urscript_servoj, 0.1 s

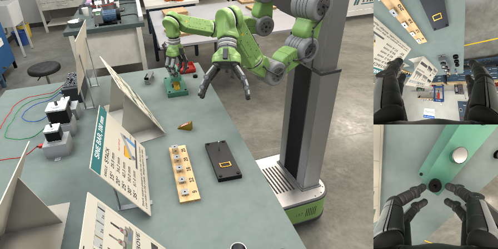R joints -3 -1 88 22 127 139 -82, 552 -176 131, 0 0 -100, -86 -52 0, 36, tips 18 -26 146, 18 26 146, -18 26 146, -18 -26 146. L joints 14 10 49 88 85 152 53, 535 436 285, 30 57 -77, -88 47 0, 126, tips 18 74 147, 18 -74 147, -18 -74 147, -18 74 147. Torso joints 755. Base. Camera 851 1256 737, -18 -82 -54, -96 27 -8
servoj([-0.0458, -0.0109, 1.5302, 0.3776, 2.2109, 2.4253, -1.4254]) # right
rq_move(182) # right
set_thumb([0.018, -0.026, 0.146]) # right
set_index([0.018, 0.026, 0.146]) # right
set_middle([-0.018, 0.026, 0.146]) # right
set_ring([-0.018, -0.026, 0.146]) # right
servoj([0.2492, 0.1810, 0.8511, 1.5431, 1.4870, 2.6530, 0.9170]) # left
rq_move(0) # left
set_thumb([0.018, 0.074, 0.147]) # left
set_index([0.018, -0.074, 0.147]) # left
set_middle([-0.018, -0.074, 0.147]) # left
set_ring([-0.018, 0.074, 0.147]) # left
set_torso([0.755])
set_base([0.000, 0.000, 0.0000])

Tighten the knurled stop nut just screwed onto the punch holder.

servoj([-0.0323, -0.0484, 1.5481, 0.4125, 2.1904, 2.4550, -1.9752]) # right
set_middle([-0.018, 0.025, 0.146]) # right
servoj([0.2490, 0.1766, 0.8688, 1.5300, 1.4869, 2.6528, 0.9167]) # left
set_torso([0.753])
